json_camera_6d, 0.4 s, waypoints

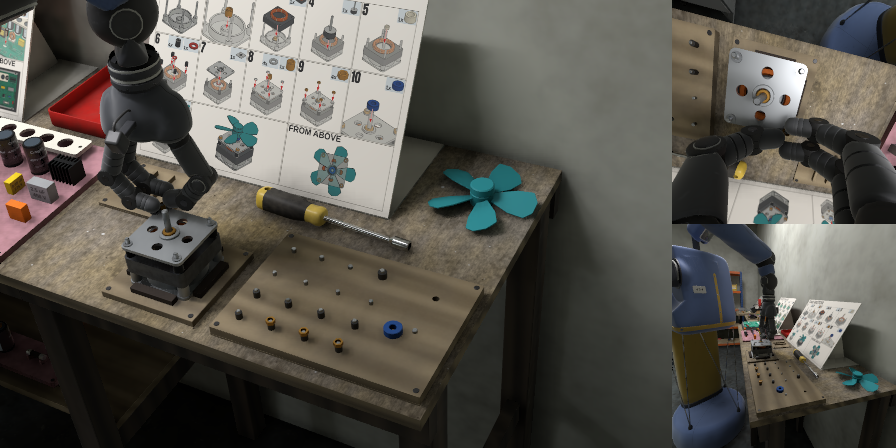R -214 -24 1199, 7 79 61, -94 -15 29, 0, tips 0 -11 157, 15 10 160, -15 5 157. Camera 766, -7 -78 -62
{"arm": {"position": [-0.214, -0.024, 1.199], "rotation": [-0.320, 0.598, -0.735, -0.945, -0.146, 0.293], "gripper": 0.000, "thumb": [0.000, -0.011, 0.157], "index": [0.015, 0.010, 0.160], "middle": [-0.015, 0.005, 0.157]}}

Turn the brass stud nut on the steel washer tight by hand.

{"arm": {"position": [-0.211, -0.024, 1.199], "rotation": [-0.763, 0.434, -0.479, -0.643, -0.436, 0.629], "gripper": 0.000, "thumb": [0.000, -0.007, 0.155], "index": [0.015, 0.005, 0.157], "middle": [-0.015, 0.005, 0.158]}}
